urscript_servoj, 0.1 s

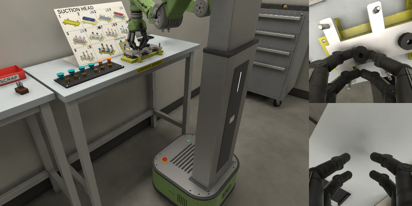R joints 4 -26 72 69 114 154 -20, 444 -223 955, 0 0 -100, -64 77 0, 33, tips 19 -24 147, 18 25 147, -18 24 147, -18 -24 147. L joints -19 -52 85 74 129 135 -139, 355 103 923, 0 1 -100, -30 -95 -1, 21, tips 18 18 146, 18 -18 147, -18 -6 142, -18 6 142. Torso joints 763. Base. Camera -509 877 1258, 60 -62 -51, -72 -69 -2
servoj([0.0697, -0.4563, 1.2648, 1.2063, 1.9967, 2.6958, -0.3423]) # right
rq_move(188) # right
set_thumb([0.019, -0.024, 0.147]) # right
set_index([0.018, 0.025, 0.147]) # right
set_middle([-0.018, 0.024, 0.147]) # right
set_ring([-0.018, -0.024, 0.147]) # right
servoj([-0.3356, -0.9113, 1.4789, 1.2880, 2.2534, 2.3613, -2.4263]) # left
rq_move(213) # left
set_thumb([0.018, 0.018, 0.146]) # left
set_index([0.018, -0.018, 0.147]) # left
set_middle([-0.018, -0.006, 0.142]) # left
set_ring([-0.018, 0.006, 0.142]) # left
set_torso([0.763])
set_base([0.000, 0.000, 0.0000])

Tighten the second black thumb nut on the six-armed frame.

servoj([0.0697, -0.4552, 1.2641, 1.2057, 1.9969, 2.6955, -0.3421]) # right
servoj([-0.3478, -0.8763, 1.4366, 1.3149, 2.2257, 2.4021, -2.1985]) # left
rq_move(210) # left
set_thumb([0.019, 0.019, 0.146]) # left
set_index([0.018, -0.019, 0.146]) # left
set_middle([-0.018, -0.007, 0.142]) # left
set_ring([-0.018, 0.007, 0.142]) # left
